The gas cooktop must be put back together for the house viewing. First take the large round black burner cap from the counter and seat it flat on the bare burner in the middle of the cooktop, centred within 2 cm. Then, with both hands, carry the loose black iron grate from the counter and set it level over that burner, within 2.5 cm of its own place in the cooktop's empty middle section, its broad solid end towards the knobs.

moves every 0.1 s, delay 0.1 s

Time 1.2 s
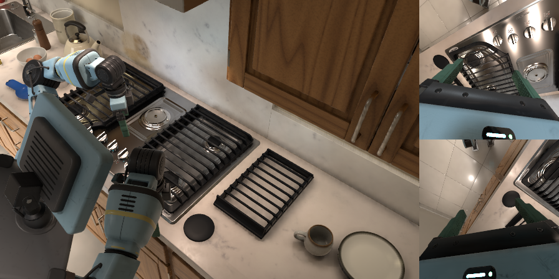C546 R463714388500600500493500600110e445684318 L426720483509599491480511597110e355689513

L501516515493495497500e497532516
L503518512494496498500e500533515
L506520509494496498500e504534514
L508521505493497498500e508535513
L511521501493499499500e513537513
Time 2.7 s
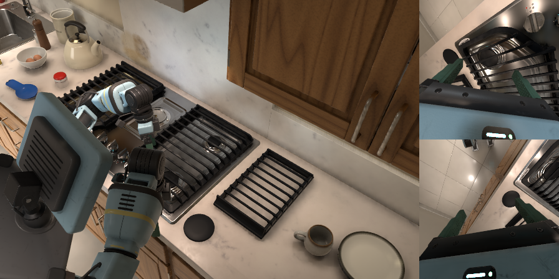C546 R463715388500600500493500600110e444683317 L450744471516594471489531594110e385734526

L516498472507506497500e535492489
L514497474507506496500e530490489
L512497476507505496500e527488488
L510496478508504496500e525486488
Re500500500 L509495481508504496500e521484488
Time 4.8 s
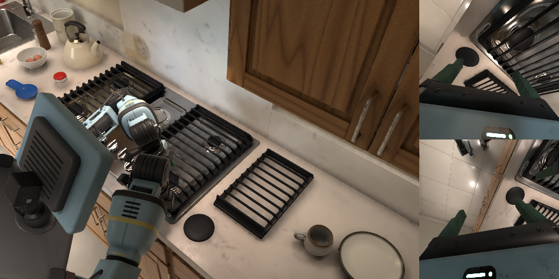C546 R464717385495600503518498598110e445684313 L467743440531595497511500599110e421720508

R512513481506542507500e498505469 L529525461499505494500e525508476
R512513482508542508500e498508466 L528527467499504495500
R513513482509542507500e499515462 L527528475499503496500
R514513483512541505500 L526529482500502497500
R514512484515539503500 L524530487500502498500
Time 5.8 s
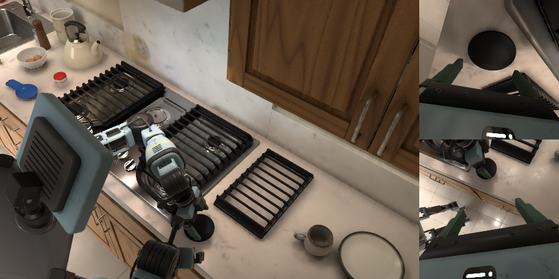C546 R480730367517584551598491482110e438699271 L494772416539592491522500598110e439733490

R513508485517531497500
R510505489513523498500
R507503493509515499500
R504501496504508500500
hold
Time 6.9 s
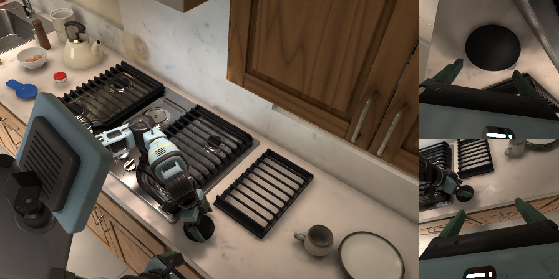C546 R487734360549567556575500434110e430706259 L498774415540591491522500598110e440734489

L502509500
L497508501
L493506502
L491503502
L490501502
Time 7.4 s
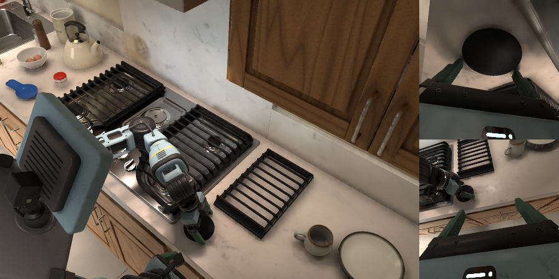C546 R487734360549567556575500434110e430706259 L497778416540591491522500598110e439736490

L490501502
L491501502
L494501502
L497500501
hold
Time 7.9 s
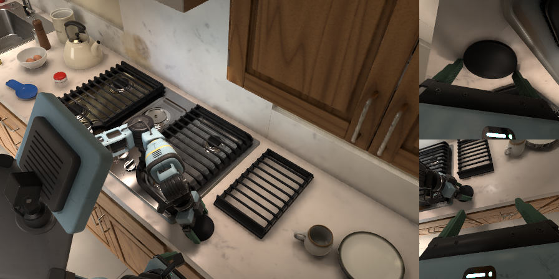C546 R487734360549567556575500434110e430706259 L493778417540591491522500598110e438736492

L500500500500499500460
L500500500500499500460
L500500500500500500460
L500500500500500500490
L500500500500500500490
L500500500500500500490
hold
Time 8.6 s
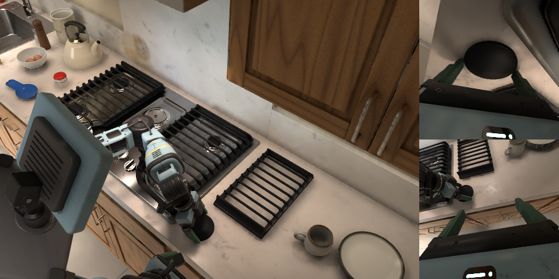C546 R487734360549567556575500434110e430706259 L493778417540591491521500598107e438736492

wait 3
L500490500
L499477503e499486502
L496464513500497500500e493479510
L491457525500494500500
L488456535500493500500
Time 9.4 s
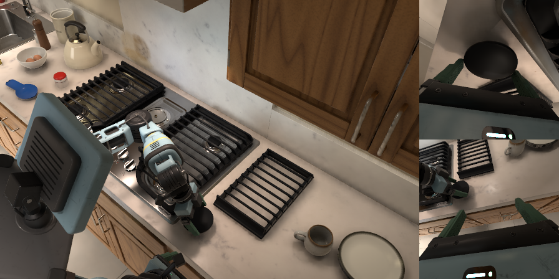C546 R487734360549567556575500434110e430706259 L491767421540591493518500598107e437731493

L486460543500491500500
L483470552500489500500
L480481559500487500500e463495535
L478491562500486500500e456499535
L477496564500486500500e452504534
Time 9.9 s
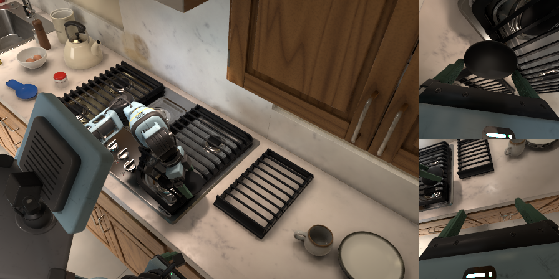C546 R487734360549567556575500434110e430706259 L482751448541591501498500600107e422725508

R500500500 L476498565500486501500e450506530
L476499565501486501500e450506525
L476500565501486500500e449507521
L476499565500486500500e450507516
L476499565500486500500e452506512
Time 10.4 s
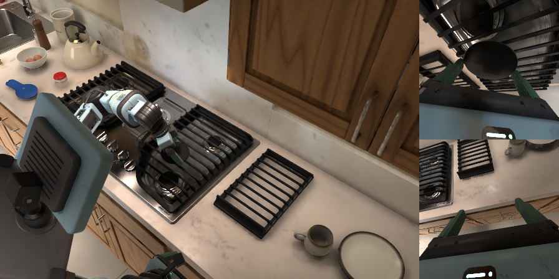C546 R487734360549567556575500434110e430706259 L468751487539591512469501595107e388729525

L477499565501486500500
L477499565501486500500
L476499564501486500500
L476499564501486500500
L476499563500486500500
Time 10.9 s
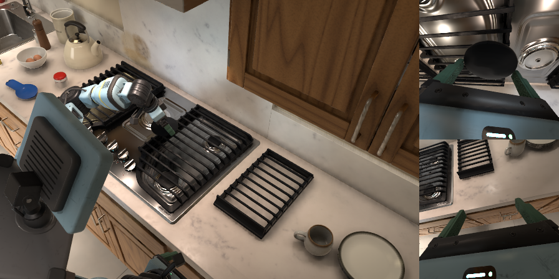C546 R487734360549567556575500434110e430706259 L456751520535591521447500585107e369731527

L477503560500487500500e477505500
L479508556501488500500e481505498
L481513550501489500500e485505499
L484515542501490500500
L489513530501493500500
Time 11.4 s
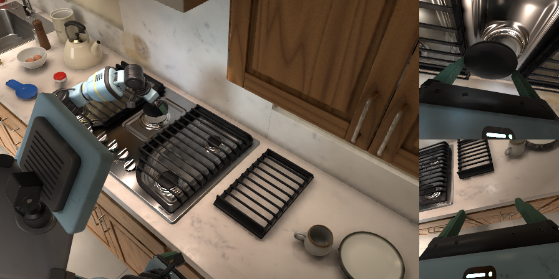C546 R487734360549567556575500434110e430706259 L443757553529591529428501569107e356734526

L493510519501496500500
L497505509500498500500
L499500502500499500500
hold
hold
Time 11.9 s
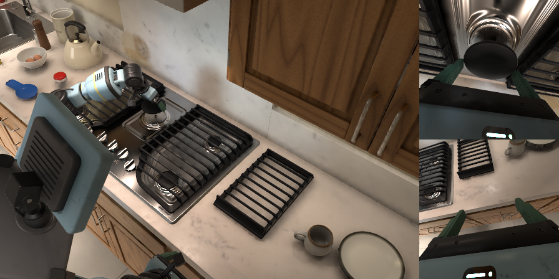C546 R487734360549567556575500434110e430706259 L441760558527591530425500566107e354734526

hold
hold
L501499499
hold
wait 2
L500507499
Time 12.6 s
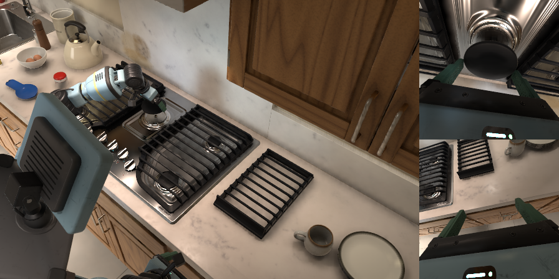C546 R487734360549567556575500434110e430706259 L442760558527591530425500566107e354734526

L501515499
L501519499
L501520499
L500518499
L500515500
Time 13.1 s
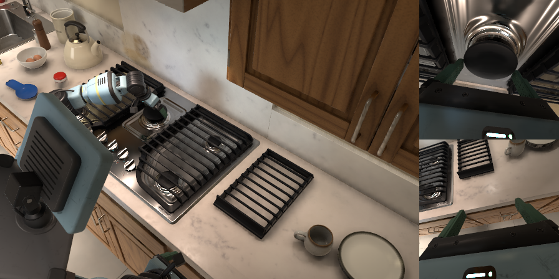C546 R487734360549567556575500434110e430706259 L442770558527591530425500566107e352734525

L500512500
L500508500
hold
L499502499500500500510
hold
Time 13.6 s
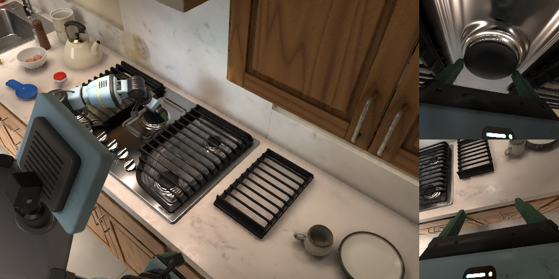C546 R487734360549567556575500434110e430706259 L443774558527591531425500566107e352734525

L500501500
hold
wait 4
L500491500
L502481499
L508473492498497500500
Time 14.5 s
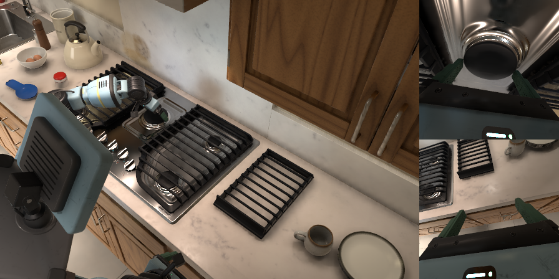C546 R487734360549567556575500434110e430706259 L442773558527591530425500566110e352734525

L514469483496494499500
L521468475494492499500
L527469469493490499500
L533478463492487498500
L537487457491485498500
